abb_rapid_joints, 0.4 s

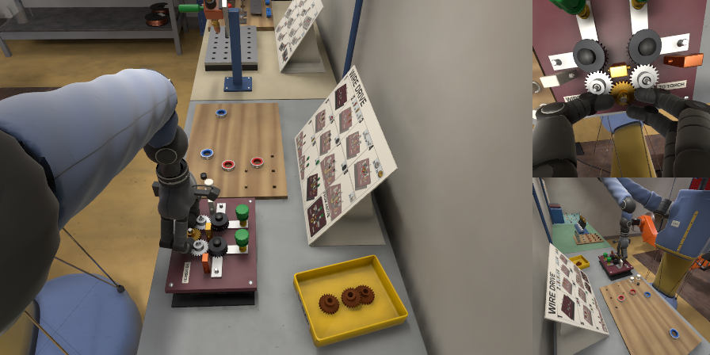R joints 121 42 -126 133 -65 7 -68, 562 -213 67, 0 0 -100, -45 -89 0, 23, tips 0 -22 159, 15 28 160, -15 19 160. Torso joints 609. Base. Camera 590 -725 730, 21 67 -71, 96 -29 1
MoveAbsJ [120.7,41.8,-126.1,133.1,-64.6,6.7,-67.8], vmax, fine, tool0;
g_MoveTo 22.9;
Set_thumb [0.0,-21.9,158.9];
Set_index [15.2,28.3,160.2];
Set_middle [-15.2,18.8,159.6];
Set_torso [608.6];
Set_base [0.0,0.0,0.0];

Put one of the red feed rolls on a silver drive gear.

MoveAbsJ [123.0,41.9,-126.0,133.4,-64.7,9.0,-67.9], vmax, fine, tool0;
g_MoveTo 28.4;
Set_thumb [0.0,-26.9,158.9];
Set_index [15.2,32.3,161.2];
Set_middle [-15.2,25.1,160.1];
